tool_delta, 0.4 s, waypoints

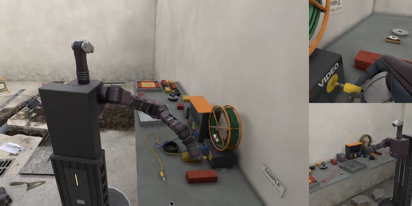R 298 727 827, 59 80 11, 12 5 -99, 5, tips 14 25 104, 13 47 106, 6 38 54, -8 36 48, -18 35 43. Base. Camera 776, 2 43 90, 100 -4 0

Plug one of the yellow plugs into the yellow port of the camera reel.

R503499504500500500495t501514496i503485495m500500500r500500499l500500501 B500500500
